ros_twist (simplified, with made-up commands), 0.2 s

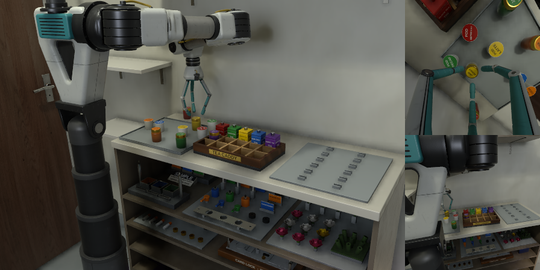R 571 -34 92, -1 0 -100, -26 97 0, 50, tips 0 -31 199, 27 16 200, -27 16 200. Base. Camera -754 -975 604, 77 53 -36, 55 -83 -4

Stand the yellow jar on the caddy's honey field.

twist: {linear: {x: 0.000, y: 0.000, z: -0.022}, angular: {x: 0.00, y: 0.00, z: 0.00}}
gripper: {position: 0.050}
thumb: {thumb_x: 0.000, thumb_y: 0.000, thumb_z: 0.000}
index: {index_x: 0.000, index_y: 0.000, index_z: 0.000}
middle: {middle_x: 0.000, middle_y: 0.000, middle_z: 0.000}
cmd_vel: {linear: {x: 0.000, y: 0.000}, angular: {z: 0.00}}
